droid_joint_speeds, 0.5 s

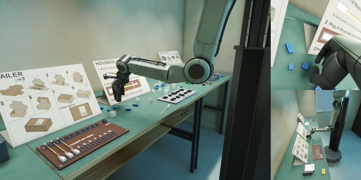R joints 34 3 95 -26 -70 46, 460 -340 828, 1 -1 -100, 23 -97 1, 1, tips 23 42 129, 24 71 130, 8 52 89, -13 49 80. Torso joints 737. Base. Camera 427 632 1157, -7 -96 -26, -100 8 -2

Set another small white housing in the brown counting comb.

[0.14, 0.13, -0.26, -0.14, -0.10, 0.43, 0.99, 0.000, 0.000, 0.000, 0.000, 0.000, 0.000, 0.000, 0.000, 0.000, 0.000, 0.000, 0.000, 0.000, 0.000, 0.000, 0.000]
